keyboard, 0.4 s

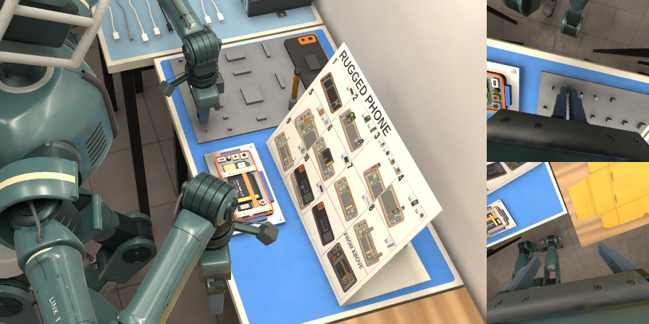R -24 1106 624, 0 100 0, 14 0 -99, 110. L -57 1332 1149, 0 100 0, -30 0 96, 7. Base. Camera 1360, 2 79 61, 100 -2 0

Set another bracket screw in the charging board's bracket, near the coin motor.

L> x7
